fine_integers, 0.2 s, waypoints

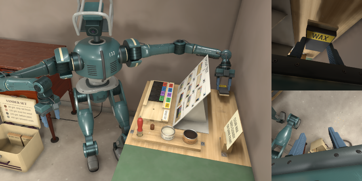R 369 -321 113, -1 -1 -100, 62 -79 0, 60. L 389 696 80, 48 -27 -84, 48 88 0, 55. Base. Camera 1275 -233 845, -77 30 -56, 36 93 1
36919,-32135,11299,29649,10201,-131,6044,38924,69643,8019,6337,24920,-1947,5527,0,0,0

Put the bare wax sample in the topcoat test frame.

36956,-32138,11296,29608,10274,-107,6044,39477,67519,18516,6940,24519,-2195,4542,15,3,-6
